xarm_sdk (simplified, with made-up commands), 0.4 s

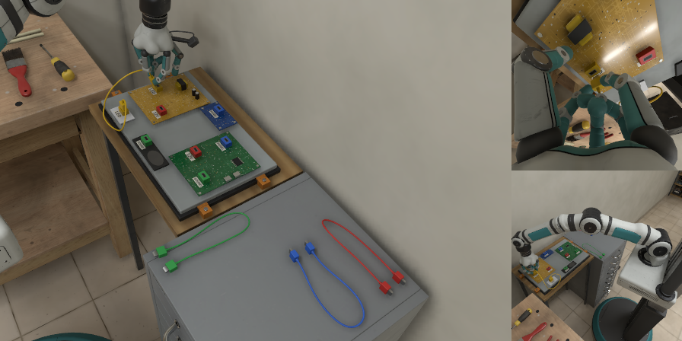R 676 307 82, -15 2 -99, -98 16 15, 55, tips 0 -66 147, 17 -1 148, -9 -15 108, 14 -19 85, -14 -3 147. Base. Camera 124 -575 853, 50 44 -74, 71 -70 6
arm.set_servo_cartesian([675.7, 307.0, 82.3, 171.5, -0.1, -99.5])
arm.set_gripper_position(296)
arm.move_thumb(0.0, -65.6, 146.8)
arm.move_index(16.9, -0.9, 147.7)
arm.move_middle(-9.2, -15.2, 108.2)
arm.move_ring(14.1, -18.7, 85.0)
arm.move_little(-13.9, -3.1, 146.7)
base.move(0.0, 0.0, 0.0)

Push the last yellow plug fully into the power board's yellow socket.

arm.set_servo_cartesian([668.3, 307.9, 73.3, 175.9, 1.7, -95.3])
arm.set_gripper_position(305)
arm.move_thumb(0.0, -65.7, 146.8)
arm.move_index(2.9, -1.0, 141.4)
arm.move_middle(-12.4, -18.0, 96.8)
arm.move_ring(12.7, -17.2, 93.0)
arm.move_little(-0.7, -1.7, 139.8)
base.move(-0.1, -0.1, 0.0)
